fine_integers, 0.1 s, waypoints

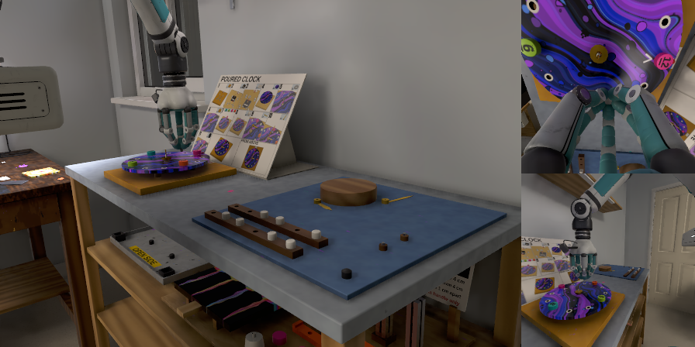R 554 339 100, 0 -2 -100, 67 -74 1, 9, tips 0 -12 147, 12 -4 146, 8 10 147, -7 11 147, -11 -4 147. Base. Camera 19 -708 295, 59 77 -24, 79 -61 -4
55359,33887,9954,29194,11222,-106,900,0,-1182,14716,1211,-393,14631,794,1032,14663,-687,1064,14725,-1148,-353,14693,0,0,0

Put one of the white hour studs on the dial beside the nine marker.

56038,37140,10159,29292,11382,-33,0,0,-148,14156,167,-41,13992,22,-75,13920,128,-171,13817,224,49,13913,71,41,0
